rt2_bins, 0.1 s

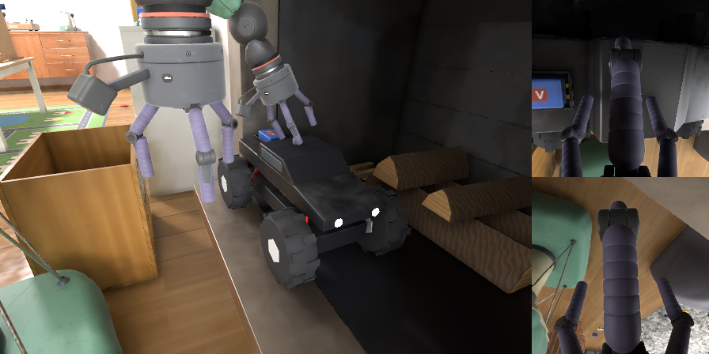R 385 -318 269, 1 -1 -100, 74 -67 1, 102. L 715 -138 217, 38 -22 -90, 28 -90 34, 78. Camera 258 -621 426, 54 72 -44, 80 -60 0

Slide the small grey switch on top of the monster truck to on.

0 128 128 128 128 128 128 0 128 128 128 128 128 128 56
